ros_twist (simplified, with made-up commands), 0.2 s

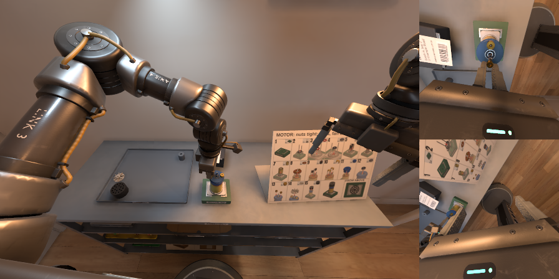R 359 -267 339, 0 0 -100, -64 -77 0, 110. L 430 39 144, 0 0 -100, -99 10 0, 13. Base. Camera 133 9 588, 73 8 -67, 11 -99 0

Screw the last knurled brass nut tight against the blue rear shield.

right_twist: {linear: {x: 0.000, y: 0.000, z: 0.000}, angular: {x: 0.00, y: 0.00, z: 0.00}}
right_gripper: {position: 0.110}
left_twist: {linear: {x: 0.009, y: 0.001, z: 0.000}, angular: {x: -0.02, y: 0.00, z: -1.78}}
left_gripper: {position: 0.000}
cmd_vel: {linear: {x: 0.000, y: 0.000}, angular: {z: 0.00}}
